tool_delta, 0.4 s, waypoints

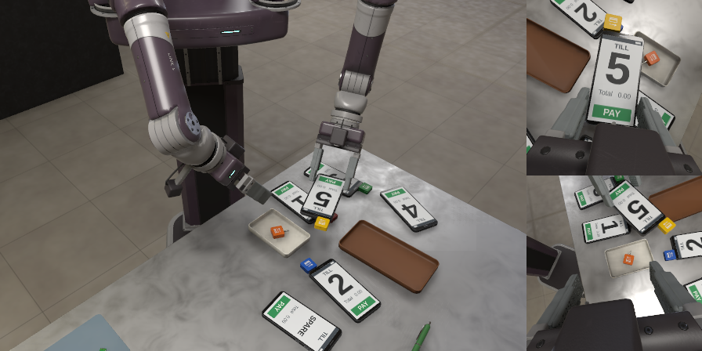R -25 576 662, 48 79 38, 62 0 -79, 94. L 156 650 754, -23 80 -55, -93 -1 38, 67. Camera 1592, 1 65 76, 100 -1 0

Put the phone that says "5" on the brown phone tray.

R500500500500500500500 L515460525531500459488
